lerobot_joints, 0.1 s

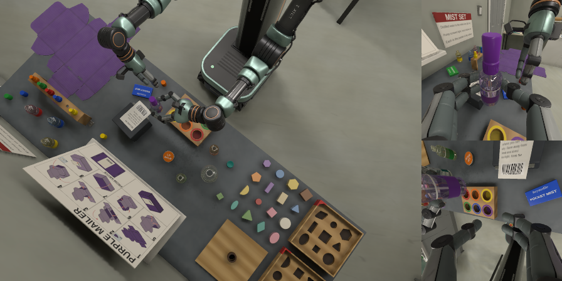R joints 44 -8 64 25 -103 102, 621 -52 196, -1 50 -87, -1 -87 -50, 34, tips 0 -26 145, 12 25 146, -12 25 146. L joints 37 1 60 67 -74 13, 680 39 232, 32 -88 -34, -94 -34 -1, 31, tips 0 22 144, 12 -26 147, -12 -26 147. Torso joints 843. Base. Camera 806 387 1303, -13 -10 -99, -63 78 0
{"right_j1.pos": 43.7, "right_j2.pos": -7.8, "right_j3.pos": 63.5, "right_j4.pos": 24.9, "right_j5.pos": -103.5, "right_j6.pos": 102.4, "right_grip.pos": 27, "right_thumb_x.pos": 0.0, "right_thumb_y.pos": -26.1, "right_thumb_z.pos": 145.1, "right_index_x.pos": 11.5, "right_index_y.pos": 25.4, "right_index_z.pos": 146.2, "right_middle_x.pos": -11.5, "right_middle_y.pos": 24.9, "right_middle_z.pos": 146.4, "left_j1.pos": 36.8, "left_j2.pos": 0.5, "left_j3.pos": 60.4, "left_j4.pos": 67.2, "left_j5.pos": -74.0, "left_j6.pos": 13.2, "left_grip.pos": 24, "left_thumb_x.pos": 0.0, "left_thumb_y.pos": 21.9, "left_thumb_z.pos": 143.6, "left_index_x.pos": 11.5, "left_index_y.pos": -26.0, "left_index_z.pos": 147.1, "left_middle_x.pos": -11.5, "left_middle_y.pos": -25.6, "left_middle_z.pos": 146.6, "t1.pos": 843.2, "forward.pos": 0.0, "left.pos": 0.0, "turn_left.pos": 0.0}

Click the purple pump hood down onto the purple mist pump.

{"right_j1.pos": 43.3, "right_j2.pos": -8.1, "right_j3.pos": 64.4, "right_j4.pos": 24.6, "right_j5.pos": -103.8, "right_j6.pos": 102.7, "right_grip.pos": 27, "right_thumb_x.pos": 0.0, "right_thumb_y.pos": -26.9, "right_thumb_z.pos": 145.0, "right_index_x.pos": 11.5, "right_index_y.pos": 25.5, "right_index_z.pos": 146.1, "right_middle_x.pos": -11.5, "right_middle_y.pos": 25.5, "right_middle_z.pos": 146.4, "left_j1.pos": 36.3, "left_j2.pos": 0.8, "left_j3.pos": 61.3, "left_j4.pos": 67.6, "left_j5.pos": -74.2, "left_j6.pos": 13.5, "left_grip.pos": 12, "left_thumb_x.pos": 0.0, "left_thumb_y.pos": -6.4, "left_thumb_z.pos": 130.4, "left_index_x.pos": 11.5, "left_index_y.pos": 0.5, "left_index_z.pos": 136.7, "left_middle_x.pos": -11.5, "left_middle_y.pos": -1.1, "left_middle_z.pos": 137.6, "t1.pos": 843.2, "forward.pos": 0.7, "left.pos": -1.0, "turn_left.pos": 0.0}
